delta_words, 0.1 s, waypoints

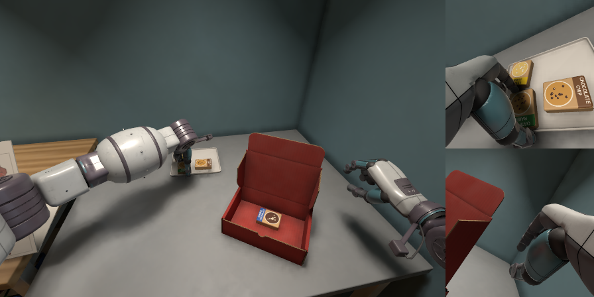R 369 403 439, -12 65 75, -12 -76 64, 15, tips 22 33 153, 23 83 155, 9 54 93. L -172 571 710, 0 100 0, 48 0 -88, 55, tips 21 -7 153, 21 -110 155, 9 -54 93. Base. Head 5 34. Camera 600, 0 56 83, 100 0 0

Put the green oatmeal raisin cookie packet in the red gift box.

R right 1 tipaway 0 close 1t500501499i500500500m500500501 L right 0 cw 1 open 1t500500500i500501500m500500500 B500500500 E499505
